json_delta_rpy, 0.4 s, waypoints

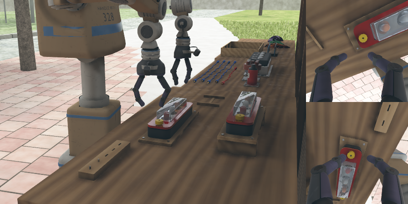R 305 -252 143, 1 2 -100, -100 -2 -1, 47, tips 0 -33 146, 0 31 147. L 359 94 142, -1 -6 -100, -51 -86 6, 47, tips 0 33 146, 0 -31 146. Base. Camera 546 -1359 476, -20 94 -28, 98 21 0

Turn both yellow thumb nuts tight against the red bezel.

{"right": {"position": {"x": -19.0, "y": -20.9, "z": 27.6}, "rotation": {"roll": -0.2, "pitch": 0.4, "yaw": 0.0}, "grip": 0.47, "thumb": {"thumb_x": 0.0, "thumb_y": -4.9, "thumb_z": 0.0}, "index": {"index_x": 0.0, "index_y": 6.7, "index_z": -0.1}}, "left": {"position": {"x": -10.4, "y": 26.8, "z": 29.0}, "rotation": {"roll": -0.4, "pitch": 0.2, "yaw": 0.1}, "grip": 0.48, "thumb": {"thumb_x": 0.0, "thumb_y": 5.2, "thumb_z": 0.2}, "index": {"index_x": 0.0, "index_y": -7.4, "index_z": 0.2}}, "base": {"forward": 0.1, "left": 0.0, "turn_left": 0.0}}
